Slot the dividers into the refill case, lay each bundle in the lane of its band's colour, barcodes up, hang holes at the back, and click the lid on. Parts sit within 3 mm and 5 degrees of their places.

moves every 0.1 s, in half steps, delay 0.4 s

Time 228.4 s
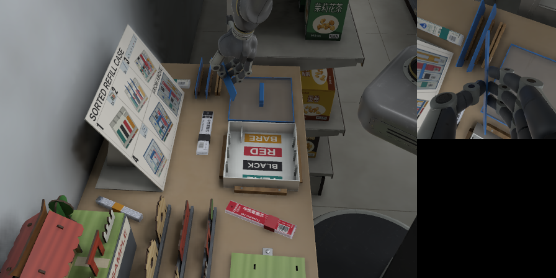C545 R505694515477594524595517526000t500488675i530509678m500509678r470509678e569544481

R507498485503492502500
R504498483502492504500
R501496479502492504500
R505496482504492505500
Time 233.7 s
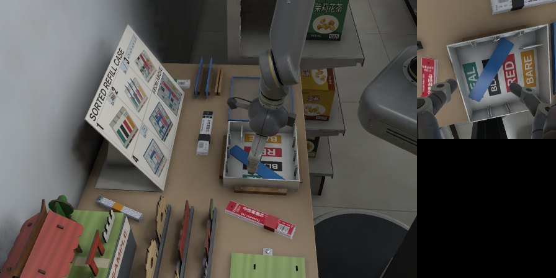C545 R524699438490599508537496593094t500435676i530625657m500552678r470623659e560540461

R495502508495516497500t500512492
R495502508497516498500t500512488
R496500507497516498500t500512484
R496500507497516498500t500508495i500499501m500496499r500501499
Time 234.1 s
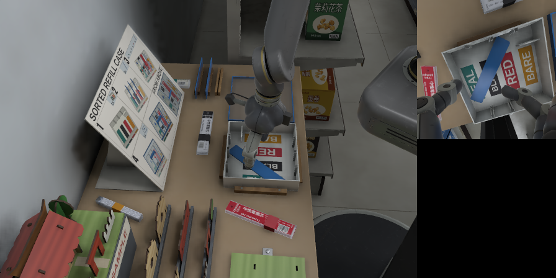C545 R523699439493600505547499588067t500445676i530625657m500536664r470623659e560541464

R496502509496516495500t500498502i500499500m500499500r500502498
R496502509496516495500t500499500m500501500
R495502508498514496500t500501495m500501500
R496502507497512498500t500502499i500502498m500495499r500501499
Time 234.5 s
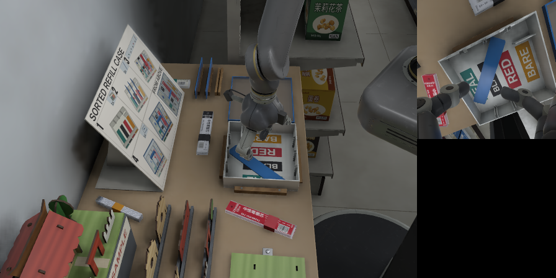C545 R522700441496600503558500581051t500460665i530625657m500534660r470623659e560543467

R497504505498510499500t500498501i500505495m500501500r500502498
R498506503498508499500t500500498m500501500
R500506500t500501497i500505496r500504496
R500506500t500502497
